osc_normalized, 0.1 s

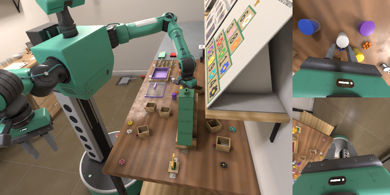R 333 -482 317, 0 0 -100, -65 -76 0, 41. L 548 253 15, 1 0 -100, -86 51 0, 39. Base. Camera 781 -629 697, -41 69 -59, 90 41 -14

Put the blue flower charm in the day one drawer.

[0.000, 0.000, 0.000, 0.000, 0.000, 0.000, 0.26, -0.002, 0.000, -0.002, 0.000, 0.000, 0.000, 1.00, 0.000, 0.000, 0.000]
